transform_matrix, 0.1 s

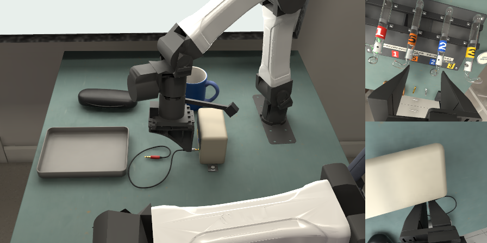R 302 -173 797, 4 15 -99, 7 99 15, 6. L 400 296 887, 2 -5 -100, 6 100 -4, 75. Camera 415 541 1516, -10 -74 -66, -99 11 3
right matrix: -0.997 0.066 0.044 0.302 0.072 0.986 0.150 -0.173 -0.033 0.153 -0.988 0.797; gripper: 0.006
left matrix: -0.998 0.059 0.019 0.400 0.058 0.997 -0.046 0.296 -0.022 -0.044 -0.999 0.887; gripper: 0.075

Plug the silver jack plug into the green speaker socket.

right matrix: -0.997 0.063 0.044 0.299 0.069 0.986 0.149 -0.173 -0.034 0.152 -0.988 0.797; gripper: 0.000
left matrix: -0.998 0.060 0.019 0.400 0.059 0.997 -0.046 0.296 -0.022 -0.044 -0.999 0.887
